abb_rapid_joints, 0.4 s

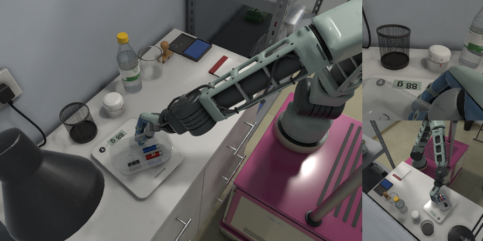R joints 65 -20 119 119 -42 23 132, 611 417 60, 20 50 -84, 91 -42 -3, 0, tips 13 32 105, 17 45 106, 3 43 106, -10 41 103, -23 40 92. Camera 264 694 710, 36 -48 -80, -82 -58 -2
MoveAbsJ [65.0,-20.3,118.8,118.8,-42.1,23.4,132.0], vmax, fine, tool0;
g_MoveTo 0.0;
Set_thumb [13.3,31.6,104.8];
Set_index [17.3,44.6,105.5];
Set_middle [2.6,43.0,105.8];
Set_ring [-10.3,41.0,102.7];
Set_little [-22.7,40.1,92.0];

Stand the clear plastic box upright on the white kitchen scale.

MoveAbsJ [64.8,-19.6,118.8,118.4,-41.9,24.2,131.4], vmax, fine, tool0;
g_MoveTo 22.5;
Set_thumb [13.2,17.5,104.5];
Set_index [17.6,60.7,105.4];
Set_middle [2.3,56.7,105.3];
Set_ring [-10.3,59.5,102.5];
Set_little [-22.6,58.5,92.0];
